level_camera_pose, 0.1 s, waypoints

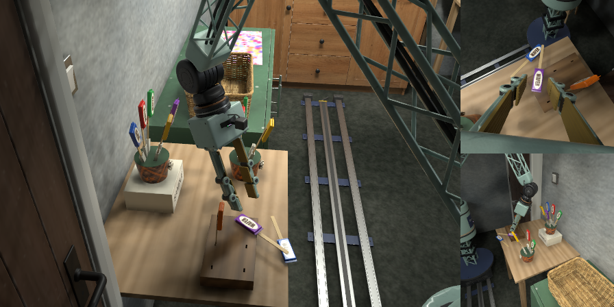R 39 776 840, 32 91 -28, -68 1 -74, 54. Base. Camera 1687, 0 61 80, 100 -1 0
R510694460532591472432501426054 B500500500

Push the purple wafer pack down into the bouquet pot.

R512700457531591471431500427054
